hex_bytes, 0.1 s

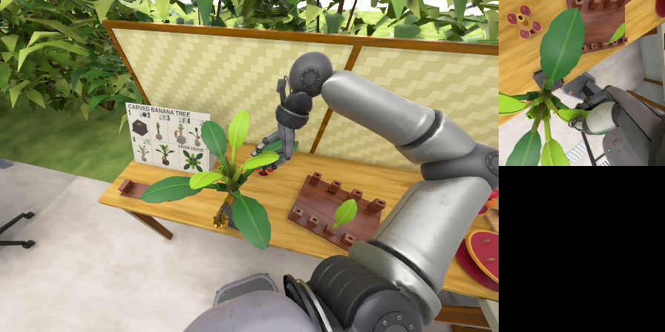R 23 312 274, -79 60 -6, 60 76 -25, 4, tips 12 27 105, 19 44 106, 4 44 104, -11 45 101. Base. Camera 744, 0 79 62, 100 0 0

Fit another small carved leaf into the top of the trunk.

8518077AA800800800E107FE7F080180181180280081C7FF80181A7FE800800800
